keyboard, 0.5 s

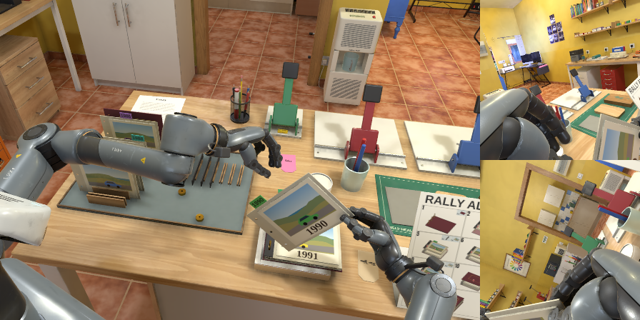R 257 628 538, -90 -27 33, 31 11 94, 0, tips 17 39 123, 24 54 124, 6 54 124, -14 43 57. L 80 534 596, 54 84 -8, -60 31 -74, 13, tips 16 -32 124, 25 -62 125, 6 -61 125, -13 -41 66. Base. Camera 870, 2 65 76, 100 -3 0

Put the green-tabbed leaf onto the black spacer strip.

R> d16 f21 s26 k18 e7 j5 L> d3 f9 w13 i9 e16 j9 x1
